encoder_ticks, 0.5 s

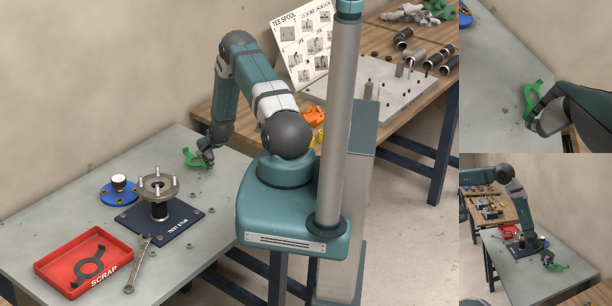R joints 58 71 91 -20 -14, 381 -495 39, -10 -10 -99, 68 -73 0, 0, tips 15 34 123, 17 48 125, 6 44 65. Torso joints 816. Base. Camera -112 1333 1333, 19 -81 -55, -97 -23 0
2704,2857,3088,1815,1893,0,15,34,123,17,48,125,6,44,65,816,0,0,2048

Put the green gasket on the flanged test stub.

2657,2613,3337,1811,1893,0,16,46,120,19,36,120,6,44,64,816,0,0,2048
